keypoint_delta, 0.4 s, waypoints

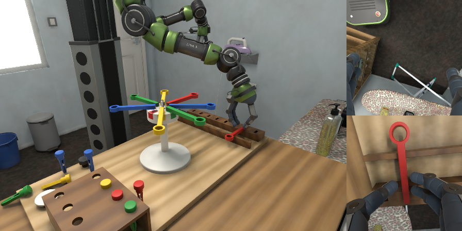R 239 368 740, 0 100 0, -70 0 72, 19, tips 0 -18 146, 12 17 146, -12 17 147. L 169 189 1355, 0 100 0, 51 0 86, 126, tips 0 75 145, 12 -74 147, -12 -74 147. Base. Camera 449, -1 41 91, 100 3 0

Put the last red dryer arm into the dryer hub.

R499522499504500497498500504t500500500i500499500m500499500 L500500500500500500500500500 B500500500
